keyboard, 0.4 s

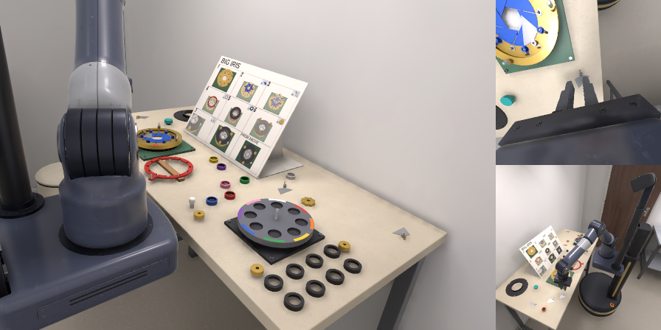R -397 392 1115, 0 100 -1, -71 -1 -70, 19. Base. Camera 468, 4 43 90, 100 -9 0

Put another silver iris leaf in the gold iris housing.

> a9 f18 w2 e2 z4
